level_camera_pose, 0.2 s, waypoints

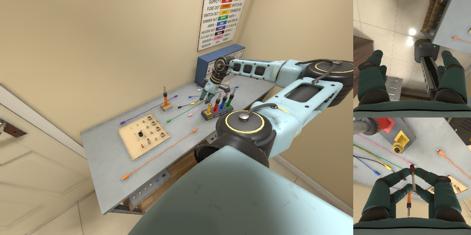R 159 453 523, -23 97 7, -32 0 -95, 6, tips 19 -10 130, 19 12 131, -19 5 127, -19 -5 128. L -433 291 -79, 0 100 0, 62 0 78, 112, tips 19 66 131, 19 -66 131, -19 -66 131, -19 66 131. Base. Head -52 50. Camera 619, 0 76 65, 100 0 0
R540613381477597507468500405006t500500500i500500500m500500500r500500500 L392573230500600500562500578112t500500500i500500500m500500500r500500500 B500500500 E500500

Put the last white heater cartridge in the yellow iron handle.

R547614385477597507470499405000t500525486i500461471m500470478r500530477 E501500
